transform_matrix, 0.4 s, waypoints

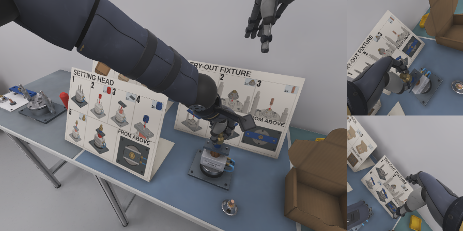R 586 -172 411, 0 0 -100, 100 0 0, 96, tips 15 -12 123, 21 106 124, 4 106 125, -13 107 122, -28 104 102. L 485 -109 162, 0 0 -100, -72 69 0, 22, tips 14 -28 124, 24 -65 125, 7 -65 125, -10 -42 56, -22 -42 51. Base. Camera 135 5 533, 77 5 -64, 6 -100 0
right matrix: -0.001 1.000 -0.001 0.586 1.000 0.001 0.000 -0.172 0.000 -0.001 -1.000 0.411; gripper: 0.096; thumb: 0.015 -0.012 0.123; index: 0.021 0.106 0.124; middle: 0.004 0.106 0.125; ring: -0.013 0.107 0.122; little: -0.028 0.104 0.102
left matrix: -0.693 -0.721 0.002 0.485 -0.721 0.693 0.001 -0.109 -0.002 -0.001 -1.000 0.162; gripper: 0.022; thumb: 0.014 -0.028 0.124; index: 0.024 -0.065 0.125; middle: 0.007 -0.065 0.125; ring: -0.010 -0.042 0.056; little: -0.022 -0.042 0.051
base: 0.000 0.000 0.000

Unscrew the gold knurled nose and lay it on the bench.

right matrix: 0.000 1.000 0.000 0.586 1.000 0.000 0.000 -0.172 0.000 0.000 -1.000 0.411
left matrix: -0.056 -0.998 0.002 0.486 -0.998 0.056 -0.002 -0.109 0.002 -0.002 -1.000 0.163; gripper: 0.008; thumb: 0.017 -0.042 0.121; index: 0.023 -0.059 0.123; middle: 0.006 -0.059 0.122; little: -0.021 -0.040 0.052
